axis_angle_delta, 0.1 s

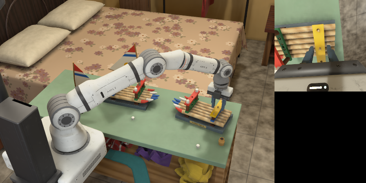R 628 -465 103, 0 1 -100, -7 -100 -1, 39. Camera -648 -779 1154, 69 42 -59, 48 -87 -6

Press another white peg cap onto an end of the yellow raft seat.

position: -2.7 0.3 2.6; rotation: -0.80 -0.11 0.59 0.4
